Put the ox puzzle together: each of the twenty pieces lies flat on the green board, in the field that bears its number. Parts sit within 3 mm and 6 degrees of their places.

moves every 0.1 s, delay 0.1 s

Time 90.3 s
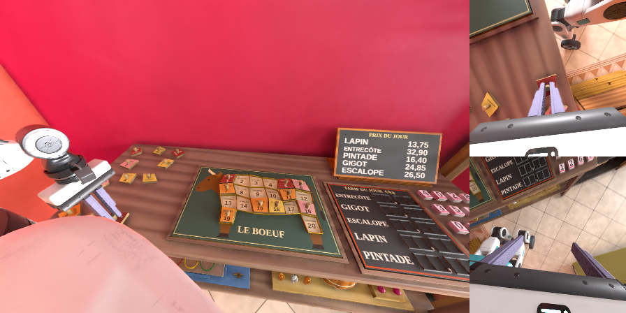C538 R616553226500600500581500441128e606505154 L409611314509600497471500404011e372548249 E536538

L522472504500499500500
L531475507e498484530
L541484508499498500500e498483539
L548493509499498500500
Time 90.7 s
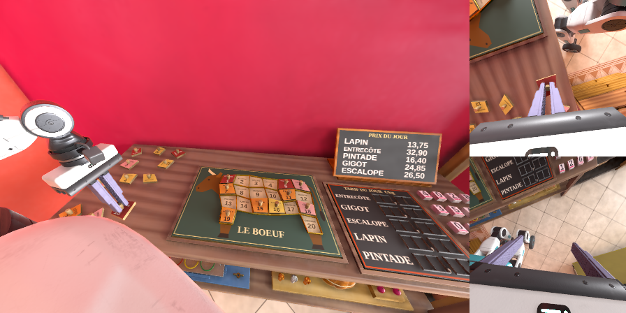C538 R616553226500600500581500441128e606506154 L420599317508600497472500404011e371545257 E536538

L551498510500498499500
L551499510500498499500
L550500510500497499500
L550500510
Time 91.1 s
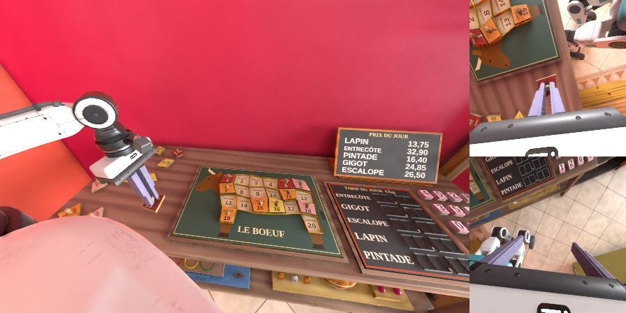C538 R616552226500600500581500441128e606505154 L439597320508600497475499403011e373540280 E536538

L551500511501497499500
L551501511
L550501510500498500500
L550502510500497500500
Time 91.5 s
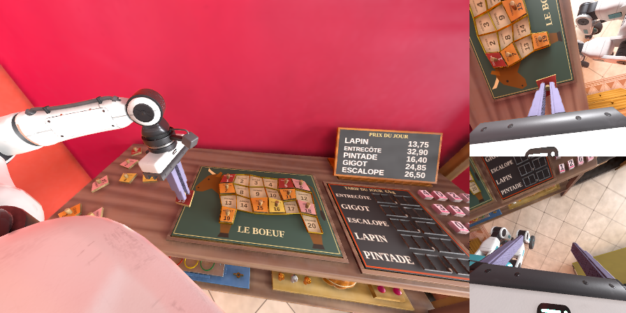C538 R616553226500600500581500441128e606505154 L464597326508600498479499402011e385539304 E536538

Re501500500 L550506510e541498539
L549509510500498499500
L543511509501498499500
L534513506
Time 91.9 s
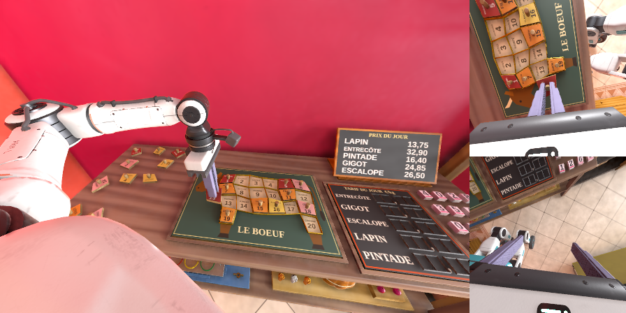C538 R616553226500600500581500441128e606506154 L486600330508600497482499402011e404539323 E536538

L523510505501499499500
L513507503500499499500
L506504501
hold
